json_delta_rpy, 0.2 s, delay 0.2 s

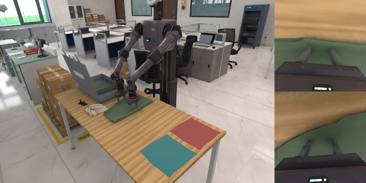R 467 -81 824, 0 0 -100, -100 -2 0, 60. L 463 103 823, 0 0 -100, 100 2 0, 60. Base. Camera 1263 1212 1674, -55 -71 -44, -78 63 -5

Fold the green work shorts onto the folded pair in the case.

{"right": {"position": {"x": -0.3, "y": 0.2, "z": -0.7}}, "left": {"position": {"x": 0.3, "y": 0.2, "z": -3.6}}}
